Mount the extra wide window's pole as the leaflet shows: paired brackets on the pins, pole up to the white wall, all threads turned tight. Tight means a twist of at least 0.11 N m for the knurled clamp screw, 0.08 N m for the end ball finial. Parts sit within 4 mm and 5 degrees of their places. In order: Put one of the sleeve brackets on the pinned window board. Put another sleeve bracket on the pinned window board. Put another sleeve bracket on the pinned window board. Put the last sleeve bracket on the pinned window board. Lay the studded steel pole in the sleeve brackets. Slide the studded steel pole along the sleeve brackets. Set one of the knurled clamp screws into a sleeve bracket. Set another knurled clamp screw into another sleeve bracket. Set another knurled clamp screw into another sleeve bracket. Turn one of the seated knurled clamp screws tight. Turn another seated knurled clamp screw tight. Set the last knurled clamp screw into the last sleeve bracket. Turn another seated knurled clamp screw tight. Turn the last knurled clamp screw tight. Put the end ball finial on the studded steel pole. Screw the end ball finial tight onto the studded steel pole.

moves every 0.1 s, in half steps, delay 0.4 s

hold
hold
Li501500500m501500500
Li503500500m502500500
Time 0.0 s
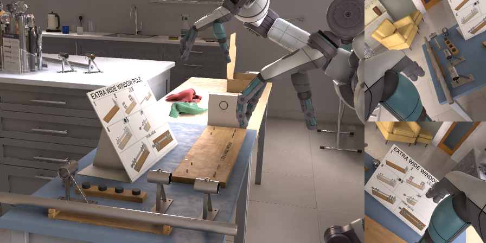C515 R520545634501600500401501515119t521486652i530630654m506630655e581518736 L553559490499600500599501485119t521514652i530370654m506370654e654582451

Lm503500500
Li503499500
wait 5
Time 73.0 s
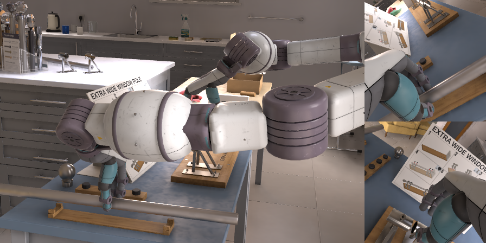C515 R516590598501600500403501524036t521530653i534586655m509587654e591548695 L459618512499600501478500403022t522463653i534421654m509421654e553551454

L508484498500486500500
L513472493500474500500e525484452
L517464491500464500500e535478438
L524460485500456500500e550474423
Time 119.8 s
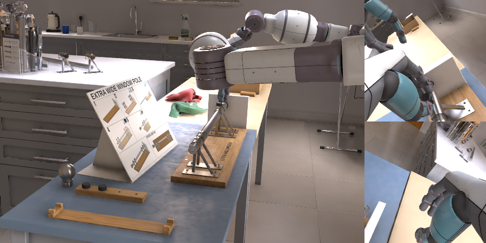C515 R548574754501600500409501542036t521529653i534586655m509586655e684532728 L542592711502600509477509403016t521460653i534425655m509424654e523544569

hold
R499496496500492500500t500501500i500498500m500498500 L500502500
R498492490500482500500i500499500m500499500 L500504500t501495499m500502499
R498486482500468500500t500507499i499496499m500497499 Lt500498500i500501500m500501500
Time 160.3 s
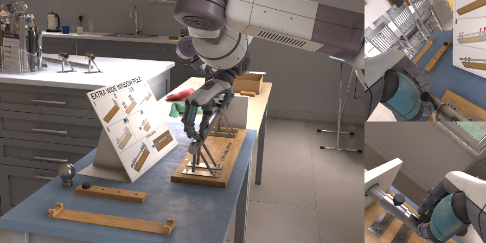C515 R539596694507600498599493491017t522537654i534575656m509574655e610513710 L514595588495600496569506572018t522461653i533423654m509422654e511498510

R500500502500522500500i499495498e502500502 L500498500500522500500i500503500
R500500502500550500500m499494498 L500498500500552500500
R502500502500578500500t501512497e526514517 L502500498500580500500t500491498i500504499e508474437
R503500504500598500500t501513496i499494498m500493497 L501500496500598500500t500490497i499505498m499505498
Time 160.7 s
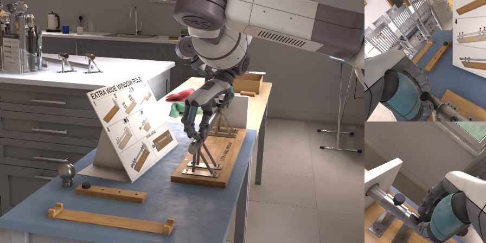C515 R539597694507600499599493491014t522540653i534575655m509575655e610513710 L514596588495600496569507572015t522460653i533424654m509424654e511498511

R503500504500608500500t501515496i499493498m500493497e568512536 L501498496502608500500t500488497i499506498m499506498e521476380
R502500502498612500500 L501498496502610500500
R504500501498612500500e600504544 L501498496502608500500e535498355
R504500501498612502500t502514496 L499500496502604500500
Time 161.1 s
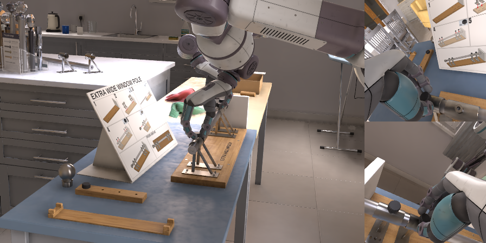C515 R539597695507600497588493453014t521540653i534575654m509574655e612514711 L514596588494600497592507539015t522459653i534424654m509424654e512496504

R504500501498610502500e622496539 L499500496504598499500e542528363
R504500501498606502500 L499500496504590497500
R504500501498602502500e621490525 L497500496504580497500e533524418
R504500501496598503500 L498500498504572497500e525506450
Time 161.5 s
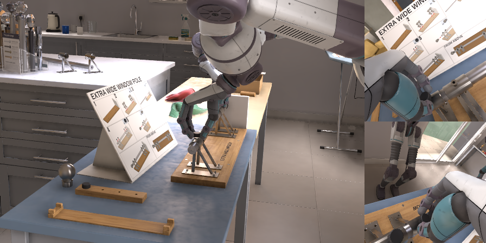C515 R539597695503600494530493405014t521540653i534575654m509574655e627516719 L514596587493600501593507464014t522459653i533424654m508425654e517493479

R504500499497592505500 L498500500502564498500e515492475
R502500500499582504500 L498500500502556498500e509478494
R502500500500572502500e562482502 L498500500502548498500e504474509
R502500498500562502500e549496501 L498500500502538500500e502480508
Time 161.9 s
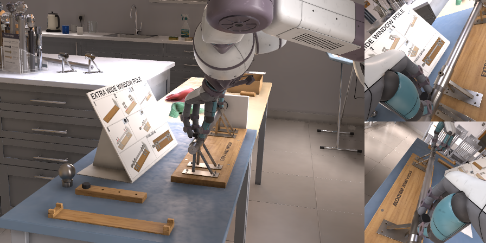C515 R540597695499600495458495409014t521540653i534575654m509574655e651515726 L514596587495600505555507417014t522459653i533424654m508425654e525496458

R502500498498552502500e541510502 L498500502500532500500e497504505
R502500498498546502500e533518502 L498500502500528500500e496532489
R500500498500542502500 L500500502500530500500e494558481
R500500498500538502500 L500500500500536498500e492576479
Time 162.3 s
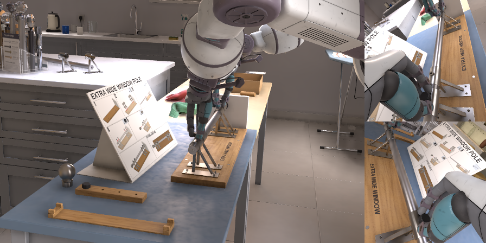C515 R540597695496600496416495446014t521540653i534575654m509574655e667511727 L514595587498600507520507402014t522459653i533424654m508425654e527493456

R500500498500536500500e508500500 L498500498500544498500
R500500498500536500500 L498500498502554500500
R502502500500540500500t503515496 L498502500500566500500e480552524
R500500500500544500500 L498500502500576500500
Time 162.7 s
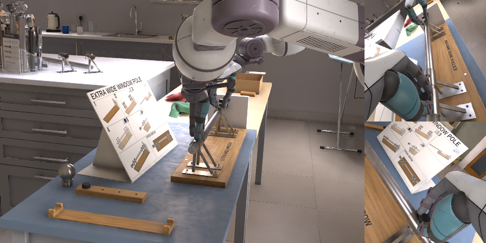C515 R540597695495600497404494472013t521540653i534575654m509574654e673512728 L514595587499600507502507400014t522459653i533424654m508425654e526498455

R500500498502552500500 L499500504500588498500e463534570
R500500498502562500500 L499502504500600498500
R498500498502572502500 L499500504498608500500e455518613
R498500498500582502500e434496497 L501502504498612500500t497488496m501504498e458506627
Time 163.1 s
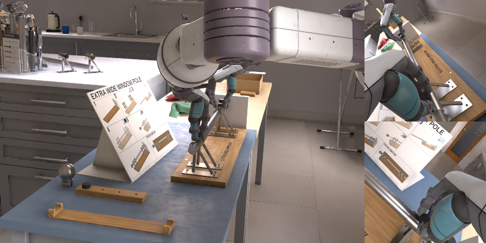C515 R540597694494600499400494502014t521540653i534575654m509574655e674513728 L513595587502600507459507409014t522459653i533424654m508425654e523511455

R498500498500592500500t506515496m499492497 L501500504496612501500
R498500498502600498500e381486487 L501502506496612501500e472496628
R498500498502606498500e365488478 L501502504496612501500t492489496i499507498m500502499e480474628
R498500498504610497500t510515496i498496499e357486469 L502502502496614503500e488468616
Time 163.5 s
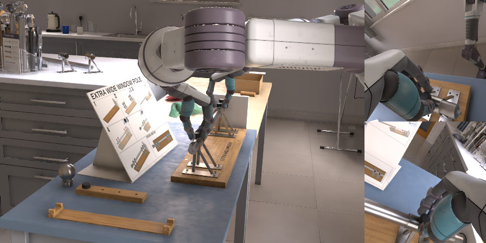C515 R540597694495600502408494539013t519540653i534574654m509575655e669514728 L513595587505600506415507448014t525459653i533424654m508426654e515518471

R498500498503612495500t512515496m500490496e360486460 L502500502497614505500t490489496i499510497m500498501e495472597
R500500498501612496500e370498458 L502500500497614505500e500474582
R498500498501604496500t514515496e392492458 L502500500497604505500e505450577
R502500498501588496500m499488495e413482460 L502500500496588503500t499489497m501499501e507450558
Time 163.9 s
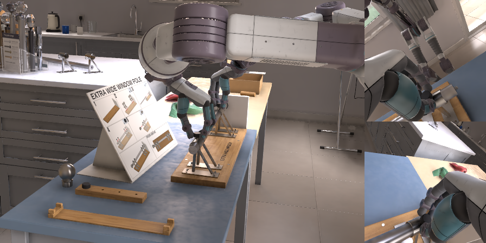C515 R539597694497600504462495592012t516541653i534571653m509577655e649512725 L513595588507600501406507533013t526458652i534421655m508430652e509516495

R502500500501560496500e441474469 L502498500497560505500
R500500500501530496500 L498498498497528505500
L498500498498508502500
L498500498
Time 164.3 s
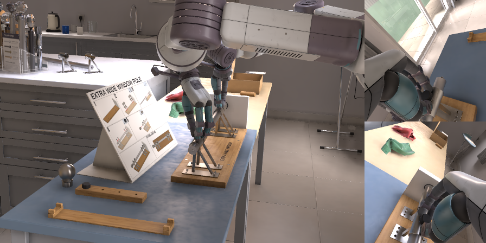C515 R539597694502600505534495594012t515541652i534573654m510576655e625510718 L514596588505600496453506588012t520458652i534422655m508429653e509510512

hold
Lt500494498i499506498
Lt500499500i500501500
Lt500501500i500499500
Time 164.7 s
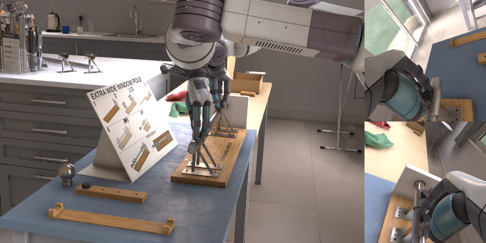C515 R539597694504600506551493586012t519541653i534572654m509577656e618507713 L514596588503600494471506596012t520458652i534422655m509429653e509506516

Lm500499500
L498500498500488500500t500501500i500499500m500498500
L498500498500460500500t500501500i500499500m500497500e498508490
L496500499500436502500t501498500i499503499m500501500
Rt510515496i499498499m499487494 L496500499500426502500t502492498i499506498m500504499e498512468
L496498499500438500500t503487497i499508498m499507498
L498498498500464500500
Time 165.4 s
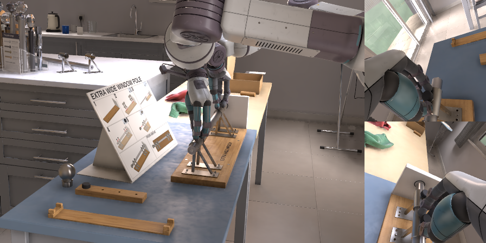C515 R539597694504600506551493586012t519541653i534572654m509577656e617507713 L514596588503600494466506594016t520460652i534420655m509427653e509506516

L500500498
hold
L500500498500512500500
L500500500500538500500e501492524
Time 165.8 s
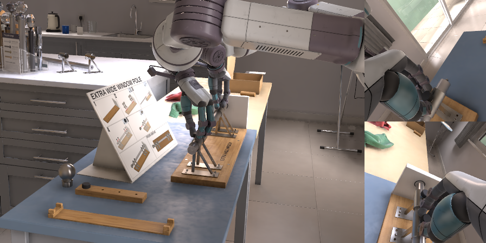C515 R539597694504600506551493586013t520541653i534572654m509577655e618507713 L513596588504600496431506572013t519459652i534422654m509428653e509508511

L502500500500560500500
L502498502498570500500t504491498m500502500e503486534
L500498500498558500500t502489497m500501500
L500500500500532500500t500493498i499506499m501499501
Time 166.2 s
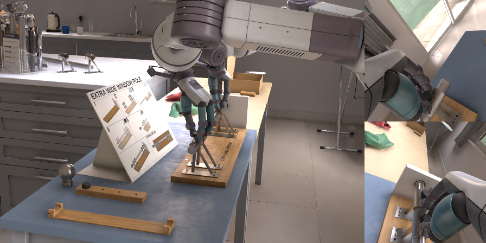C515 R539597694504600506551493586013t520541653i534572653m509577655e618507713 L513596588505600496432506573012t519458652i534422654m508430653e509509510

Li499507498
Lt498491497i499508498m500499500
Lt498490497
R502500500t505508498i499499500m499492497 Lt499494498i499504499
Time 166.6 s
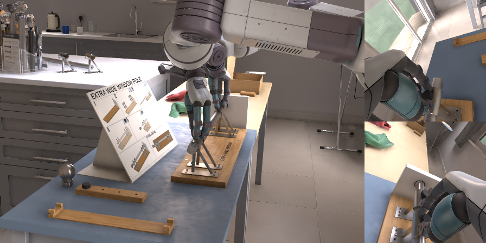C515 R539597694504600505551493586013t520541653i534572653m509577655e618507714 L514596588503600494468506595011t523458653i534421655m508432653e509507516

Rt500501500i500499500m500499500 Lt500499500i500501500m501500500
Rt500499500i500501500m500501500 Lt500501500i500499500m501499500
Lt500501500
R502496500t501499500i500502500m500501500 L498496498t500501500i500499500m500498501
R502488500500498500500i500502500m500501500 L497488496500498500500t500501500i500499500m500497501e502488500
R502478500500492500500t501498500i500503500m500502500 L496480489500492500500t500503500i500497500m500495501
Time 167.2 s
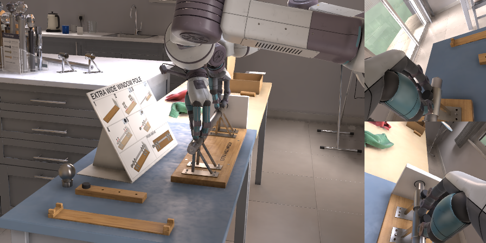C515 R539597694504600506551493586015t519539653i534571654m509578656e618507714 L514596588503600494470506595013t524459653i534420655m509432653e509507516

R500470500500482500500t501495499i500507500m500505499 L491474477500482502500t500506500i500495500m500489501
R500470500500470500500t501494499i499509500 L484478462500468502500t499507500i500497500m500486501
R502476500500454500500t501496500i500506501e540476515 L471490447500454500500t499505500i500500499m500489501e500502437
R502484502500442500500m500501500e552478518 L459504439500444498500t499502500m500496500e502510426
R501486504500436500500t500501501e566482524 L449512439500438498500t499499500i500502500e503516424
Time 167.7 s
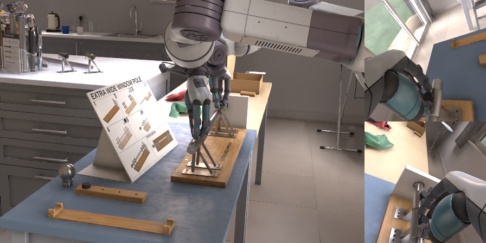C515 R539596695504600506550493586018t520538654i534574654m509579656e619506714 L513595588503600494470506595017t523461653i534418655m509430653e510505515

R503490506498436500500t500501500e570490523 L444516442500436500500m500501500e506520425
R503490506498438502500e574492524 L437516447500436500500e505520432
R504492507498438502500e578498523 L433516452500438500500e505522442
R504492507500436500500e584506524 L434518456500440500500e506518450
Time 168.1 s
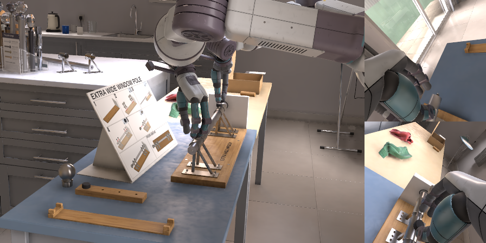C515 R539590695503600507521493597030t521532653i534583655m509583655e626502716 L508591577504600495442506581032t522469653i534416654m509416654e510505503

R502490510500436500500e590510523 L433518462500440500500e508518456
R504492509498434502500e594514520 L430522463500438500500e506524458
R504494509498434502500e595518518 L424524466500436502500e506528460
R504492509498438502500e590520513 L422524466500434502500e507526464
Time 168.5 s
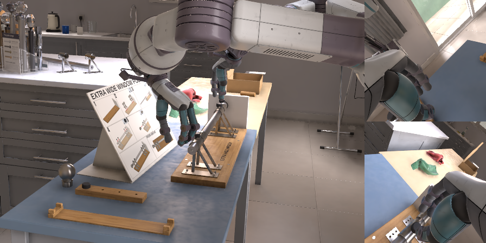C515 R540588696500600506477494597029t521533653i534582655m509583655e640500721 L496595566506600497412506548030t522467653i534417655m509417654e511510489

R502494512498438500500e581520509 L423524470500436502500e507520472
R502494512496438501500 L424524474500438502500e506520476
R503494514496436501500e573536506 L425524480502440502500e504520481
R505498513496434501500 L426528484502438502500
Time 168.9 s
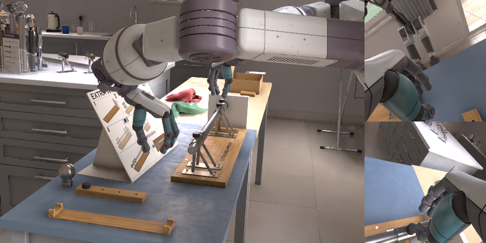C515 R540586697497600506435494576029t521533653i534582655m509583655e658502725 L481599558507600500400507505030t522467653i534417655m509417654e513514481

R505500513498436500500 L424532488500438502500e506542478
R500496512498440502500 L423532493500436502500
R500498512496442501500 L426534496500438502500
R500496512496444501500 L433530503500444502500
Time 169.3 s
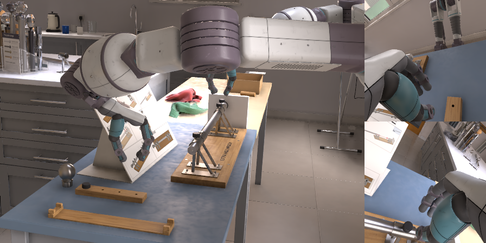C515 R540585699495600503409494541029t521533653i534582655m509583655e672507727 L465604553507600503408507461030t522467653i534417655m509417654e514519476

R501498514496446501500e498524502 L441532512501448504500e504532491
R501500514498444500500e491538504 L448530516501452504500e505522493
R500502512498442500500e480536504 L452530517501454504500e501520496
R500502510498442498500e466520503 L463524519502464502500
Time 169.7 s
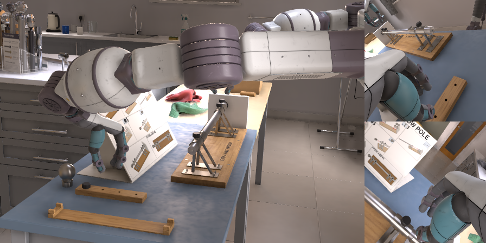C515 R541584701494600500400494498029t521533653i534582655m509583655e679510727 L450610551505600505435507425030t522467653i534417655m509417654e514527474

R500502512498442498500 L476520515502474502500
R500502510498440498500 L486508511501486504500
R502504510498438498500
R502504512498436498500e436508498 L500500502500500502500
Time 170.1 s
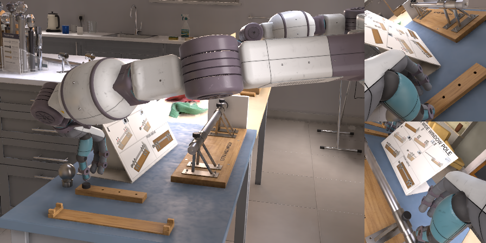C515 R541584703494600498409494459029t521533653i534582655m509583655e677516728 L438616553503600506465507406030t522467653i534417655m509417654e515532474

R500504512500436498500e428504496
R500504510500436498500e423502493
R500504508500438498500e423500491
R500506508500438498500 L500500502
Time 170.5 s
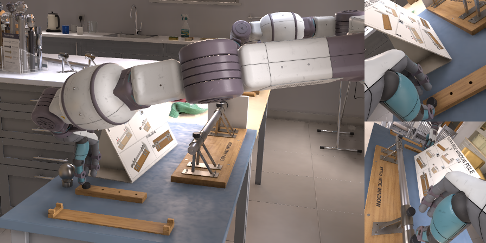C515 R542584705495600495435493425029t521533653i534582655m509583655e668519728 L434619555501600507477507403030t522467653i534417655m509417654e515533474

R502510508502438498500
R500506508502436498500
R500508508502434498500e418496479
R499510506502436498500e424488478
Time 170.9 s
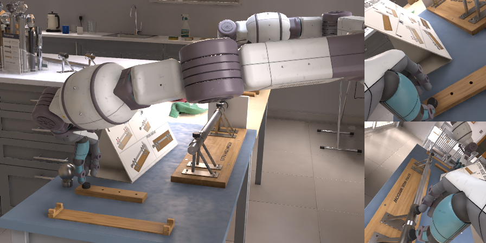C515 R542584707497600492474492404029t521533653i534582655m509583655e654520727 L434618555501600507477507403030t522467653i534417655m509417654e515533473

R499508506504438497500e428482477
R501512506503438495500
R501506506504436497500
R501510504502434498500e445498478
